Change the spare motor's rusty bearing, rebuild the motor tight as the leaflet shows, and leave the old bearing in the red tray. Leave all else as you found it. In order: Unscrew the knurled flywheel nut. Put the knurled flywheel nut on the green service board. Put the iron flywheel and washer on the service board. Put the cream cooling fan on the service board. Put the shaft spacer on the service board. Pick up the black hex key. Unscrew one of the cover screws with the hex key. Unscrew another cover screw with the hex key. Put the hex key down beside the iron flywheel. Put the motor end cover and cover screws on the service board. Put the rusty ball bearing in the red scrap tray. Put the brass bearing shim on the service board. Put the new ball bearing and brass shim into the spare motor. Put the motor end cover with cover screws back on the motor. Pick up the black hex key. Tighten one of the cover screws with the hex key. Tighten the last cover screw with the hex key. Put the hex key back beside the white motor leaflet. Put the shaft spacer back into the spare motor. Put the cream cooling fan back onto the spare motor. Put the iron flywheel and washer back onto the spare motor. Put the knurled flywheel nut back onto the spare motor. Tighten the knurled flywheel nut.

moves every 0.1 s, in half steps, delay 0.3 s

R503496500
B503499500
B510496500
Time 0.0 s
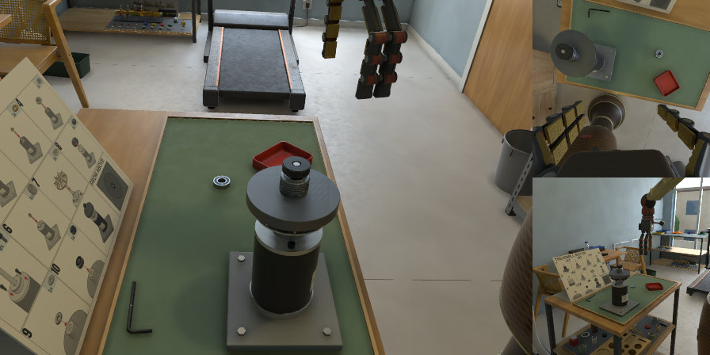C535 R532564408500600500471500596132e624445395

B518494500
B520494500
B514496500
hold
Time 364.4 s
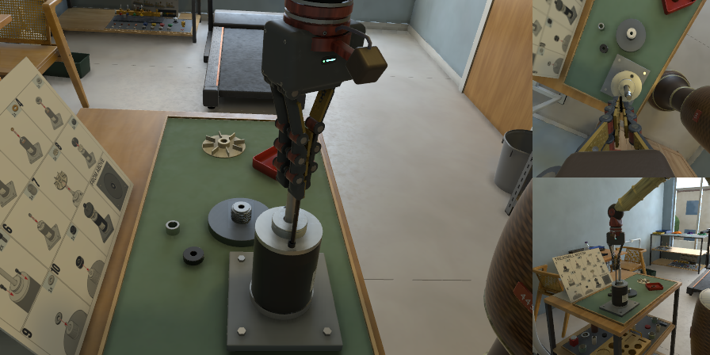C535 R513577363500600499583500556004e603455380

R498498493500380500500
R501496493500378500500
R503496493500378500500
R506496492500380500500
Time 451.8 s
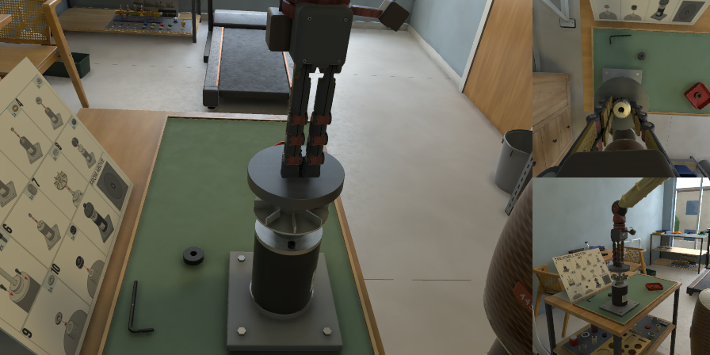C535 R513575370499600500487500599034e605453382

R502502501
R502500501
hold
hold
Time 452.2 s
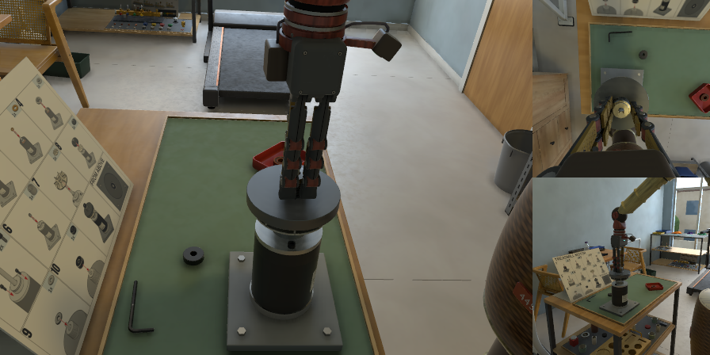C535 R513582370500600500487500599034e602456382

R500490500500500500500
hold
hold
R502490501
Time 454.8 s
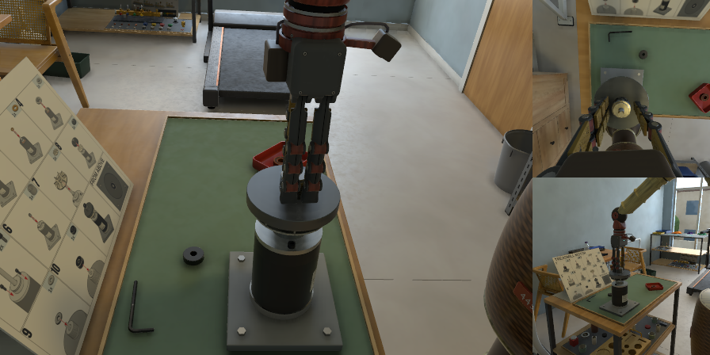C535 R513581370500600500487500599050e602456382

R487430510
R460458524500496500500
R431492537500492500500
R410528548500490500500
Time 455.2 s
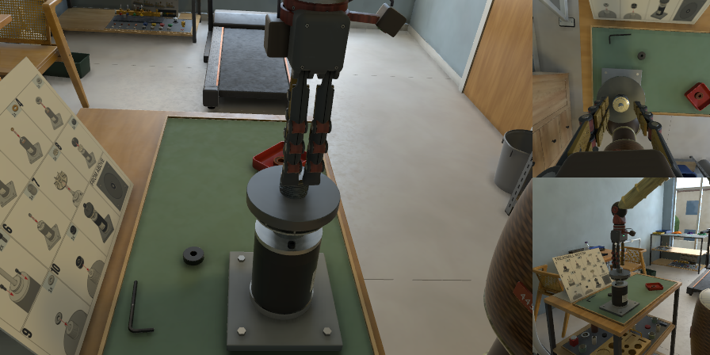C535 R513573370500600500487500599050e605453382

R403552553502488501500
R417574549502488501500
R435590540500488503500
R453606529500488503500
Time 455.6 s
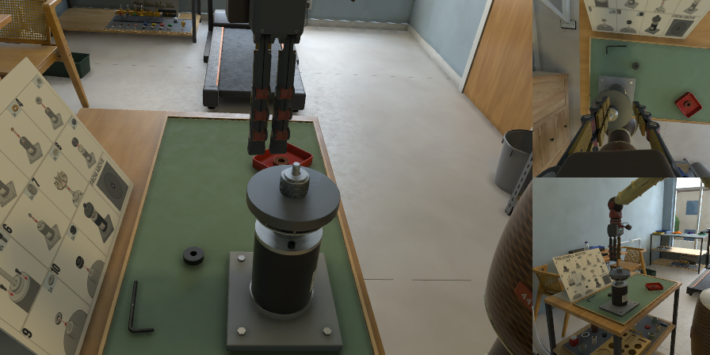C535 R500570377500600499482501598046e595458385

R465616521500488503500
R472622516500490503500
R473620514502490504500
R481610511502492504500
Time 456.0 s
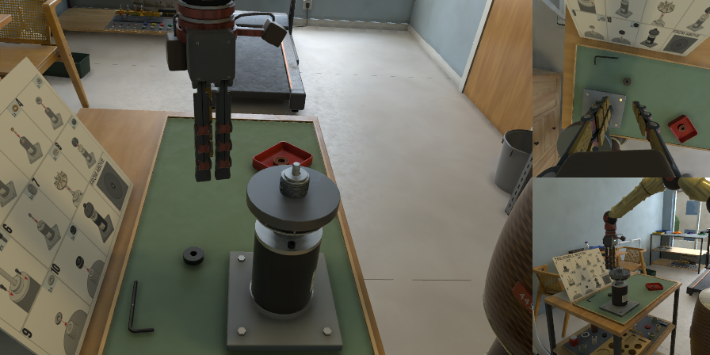C535 R484589385501600500473501596046e578472388

R491596505
R499576502500498503500
R503556500
R504528498
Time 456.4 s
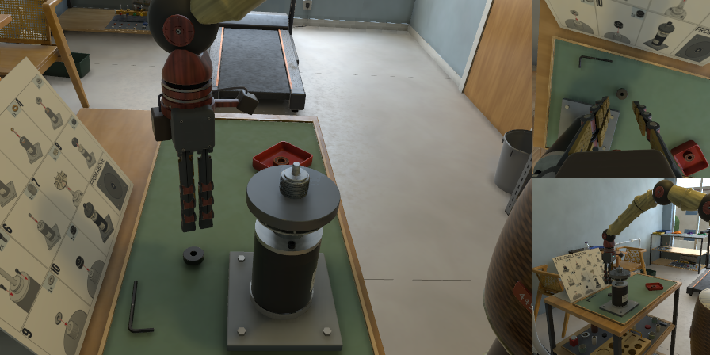C535 R478612388501600500467500594046e566487389

hold
hold
R501498498
hold
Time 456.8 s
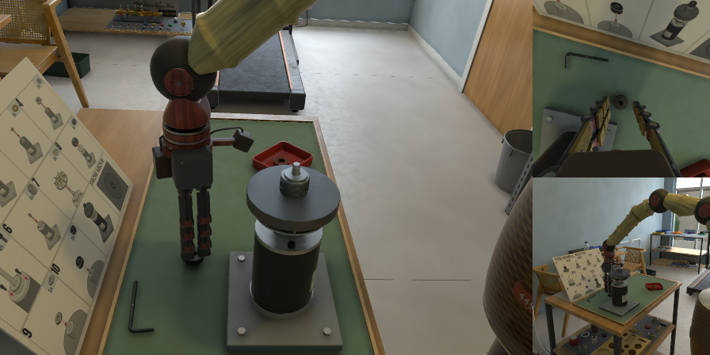C535 R477627389500600500466500594046e562495389

hold
hold
hold
hold
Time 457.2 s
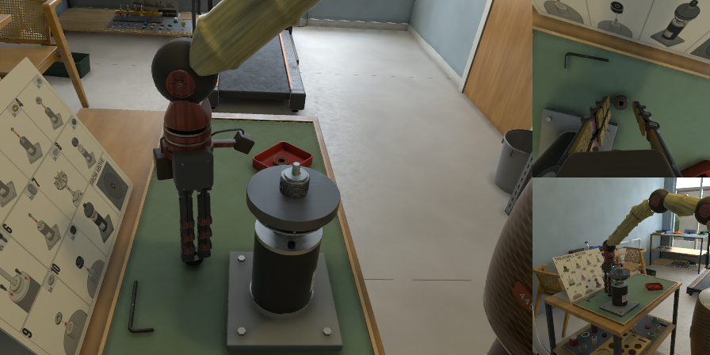C535 R477628389500600500466500594046e562495389

hold
R504496498
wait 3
R506512499
R508526499
R508532499
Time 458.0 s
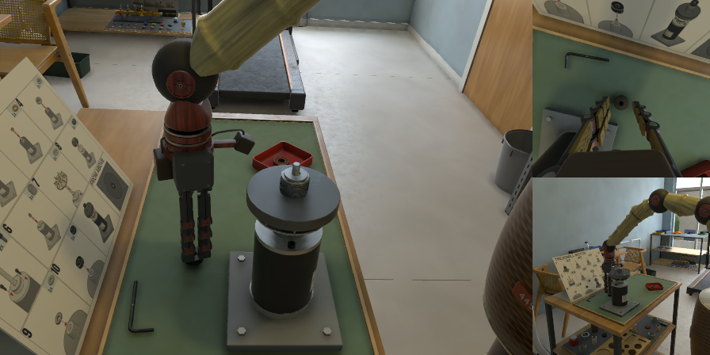C535 R477628388500600500466500594046e562495389

R503524500
R501512498
hold
R503496500
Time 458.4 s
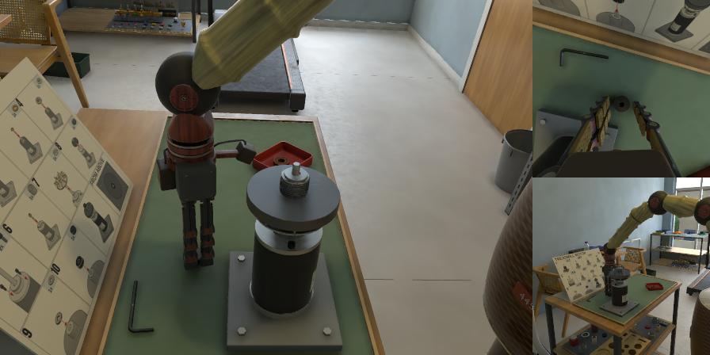C535 R478633388500600500466500594046e561497389

R503496500500500500460
R503496500500500500460
R501496498500500500460
hold
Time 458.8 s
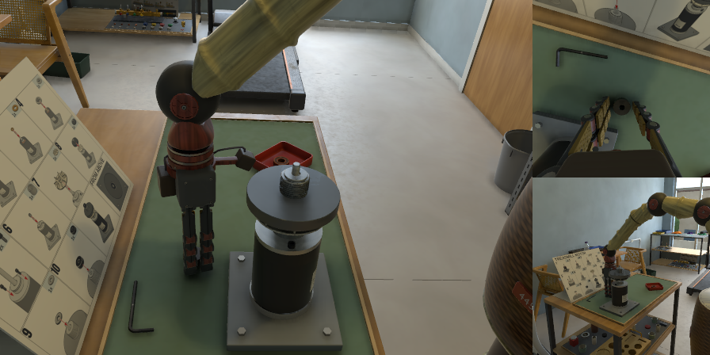C535 R478635388500600500466500594046e561499389

hold
R503496500499500502460
R503496500499500502465
hold
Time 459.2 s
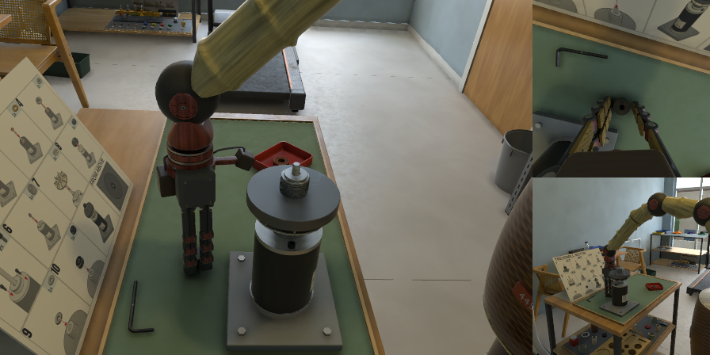C535 R478635388500600500466500594039e560499389

hold
hold
hold
hold
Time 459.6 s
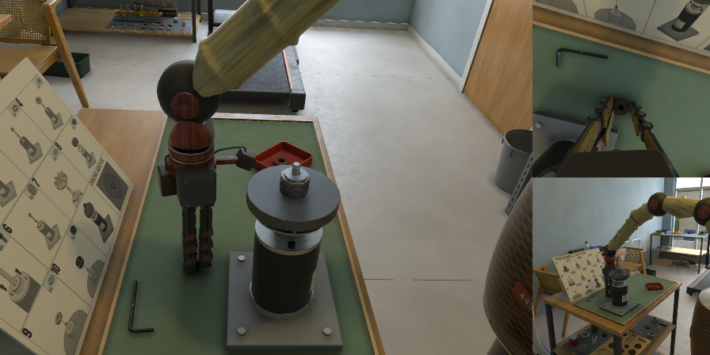C535 R478635388500600499466500594032e561498389

R503468500
R503438500
R501412498
R506410499501498498500
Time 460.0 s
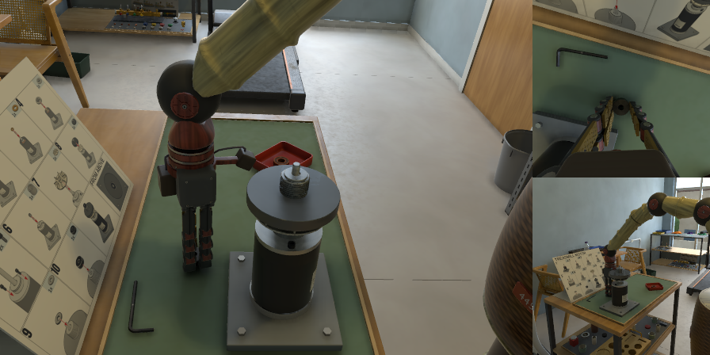C535 R478635388500600499466500594032e561499389

R507410498501486498500
R509414495501470498500
R516418490500444500500
R523420488500420500500
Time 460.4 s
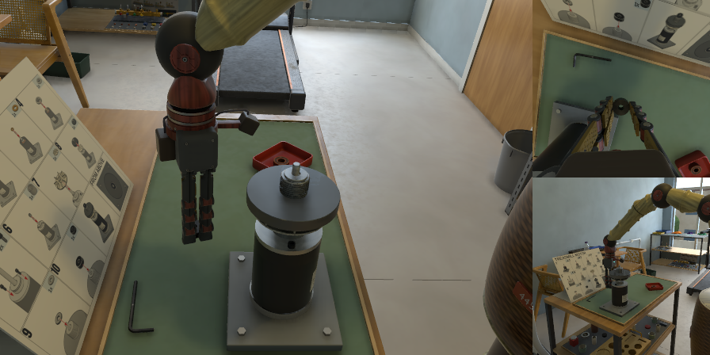C535 R478617389499600500464500593031e566489389

R527420486501408498500
R527420486501406498500
R528422484501406498500
R528426484500406500500
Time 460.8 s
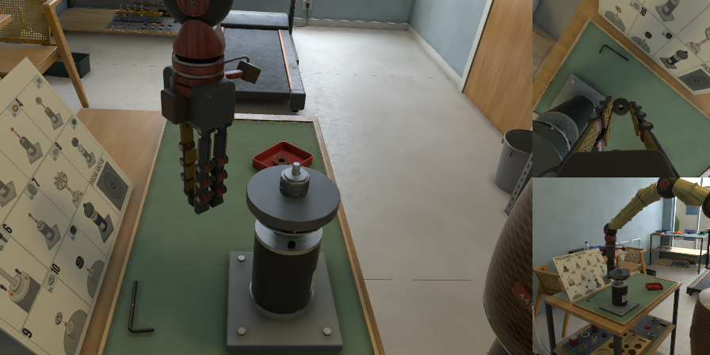C535 R482601387499600500426500568031e573479388

R532428482500406500500
R536432481501406498500
R544436477501406498500
R553442473501406498500
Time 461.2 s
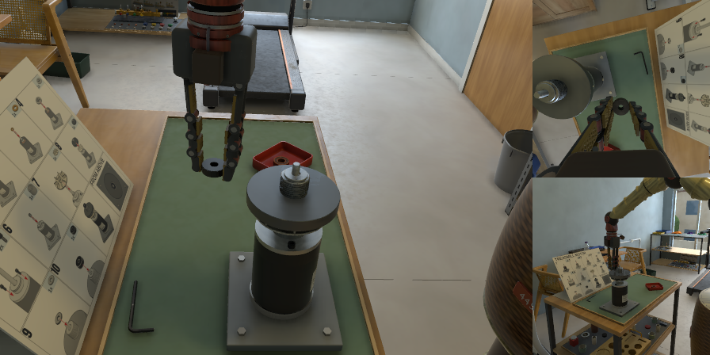C535 R487585384499600500400499504031e581469387

R562452468500404500500
R566462466500406500500
R565476465500408497500
R560486467500412497500
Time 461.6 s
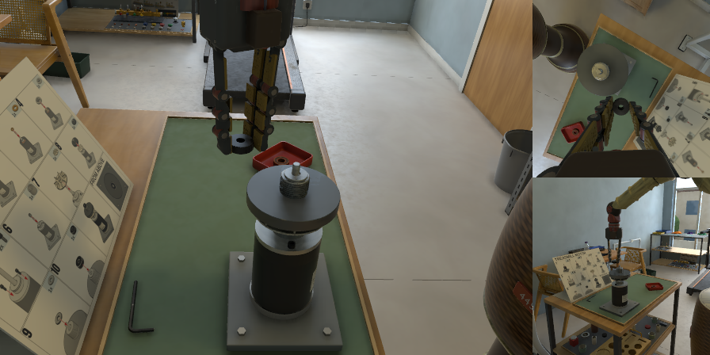C535 R497573379499600500421499439031e592460385

R549494475500430497500
R535494482500452500500
R519494492500476500500
R508496499
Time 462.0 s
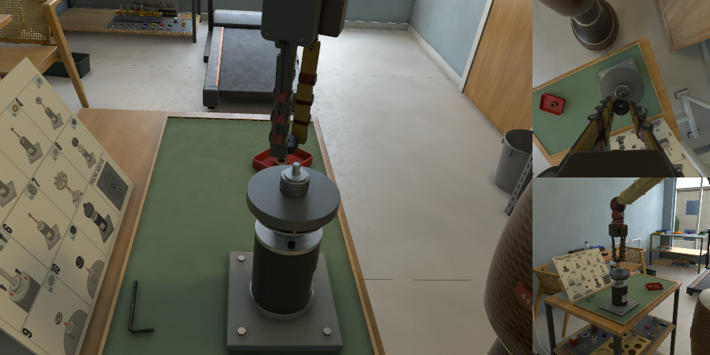C535 R510569371499600500475500403031e604454383

hold
hold
R502496501500500500500
hold
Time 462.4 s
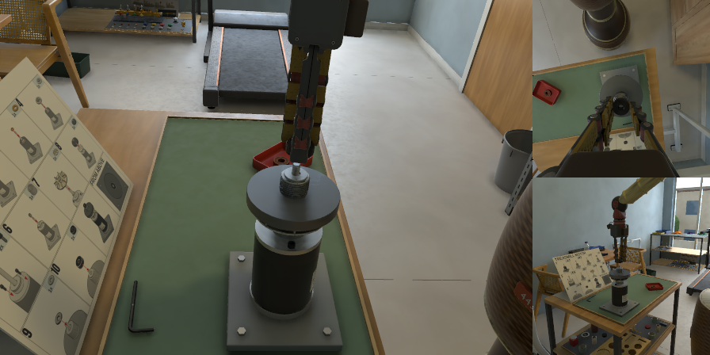C535 R513568370499600500490500400031e607452382

hold
R504514501
R504530501
R504530501
R502518501
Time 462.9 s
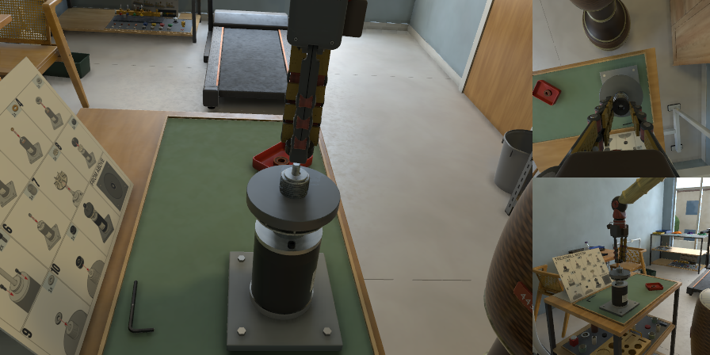C535 R513569370500600500490500400031e607452382

R502518501
hold
hold
R504502501498548499500
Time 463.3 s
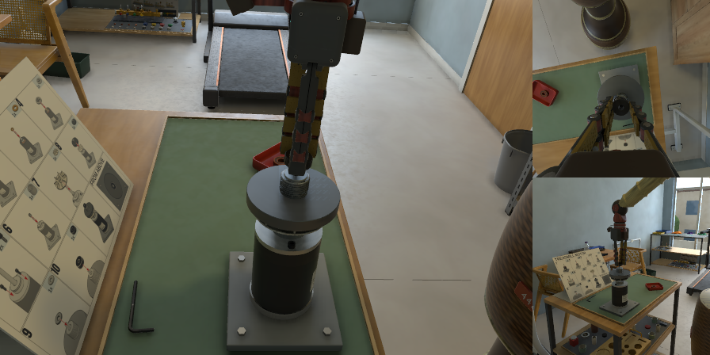C535 R513574370499600500490500400032e606453382

R503502503498598499500
R503502503498620499500
R503502503498624499500
R503502503498624499500
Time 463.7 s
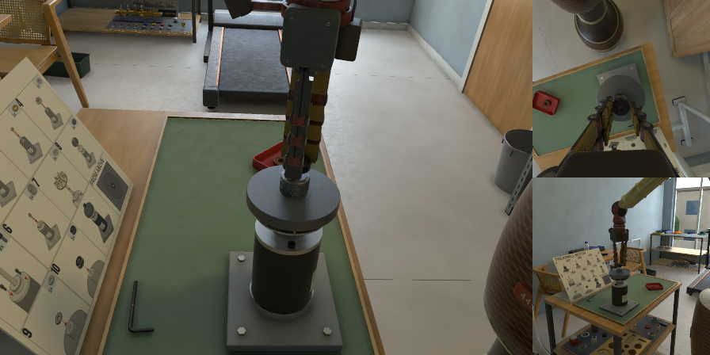C535 R513574370500600500468500405031e605454382

R504502501500622500500
R504502501500622500500
R504502501497624500500
R504502501497624500500
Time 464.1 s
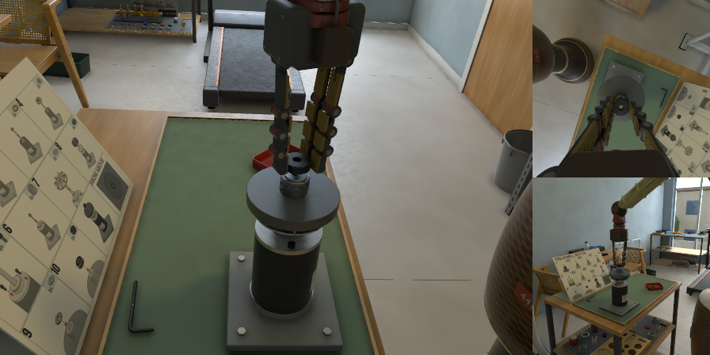C535 R513574370500600500410500456031e605454382

R504502501500624500500
R504502501500622500500
R504502501498622499500
R504502501498624499500
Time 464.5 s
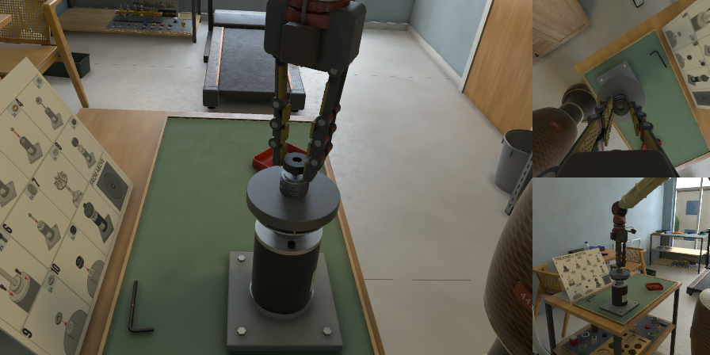C535 R513574370500600500409500542031e605454382

R504502501498624499500
R504502501497624500500
R503502500499622502500
R502502501497622500500
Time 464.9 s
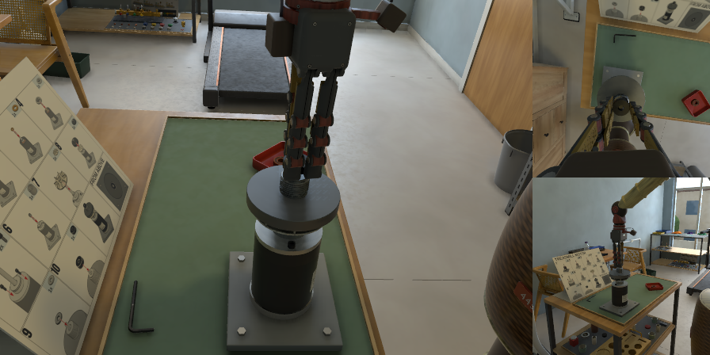C535 R513574370500600500477500597031e605454382

R502502501497624500500
R502502501499624502500
R502502501499624502500
R503502503499622502500
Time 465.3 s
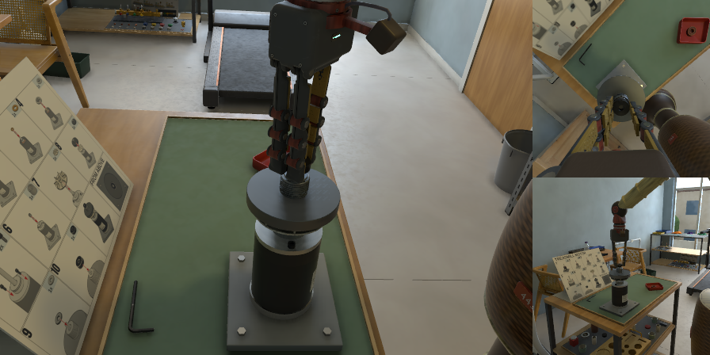C535 R513574370500600500570500572031e605454382

R503502503499622502500
R503502503500624500500
R503502503500624500500
R503502503499622502500
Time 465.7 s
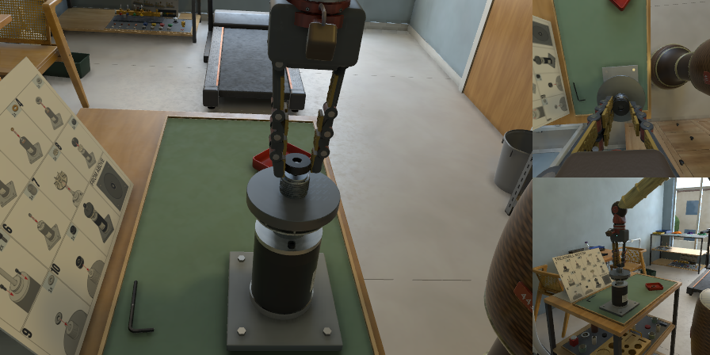C535 R513574370500600500600500490031e605454382

R503502503500614500500
R503502503500574500500
R503502503500530500500
hold
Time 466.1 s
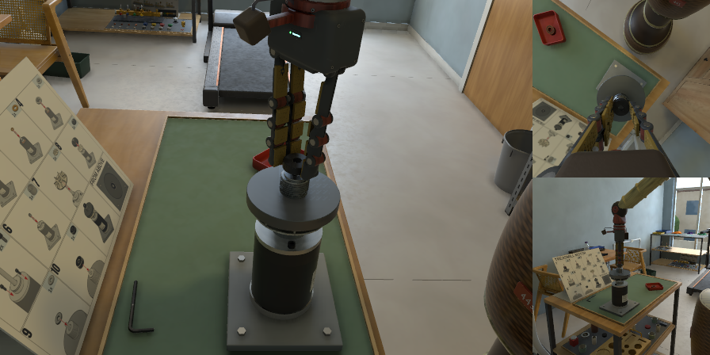C535 R513574370500600500564500423031e605454382

hold
R502496501
hold
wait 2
R502498501500500500510
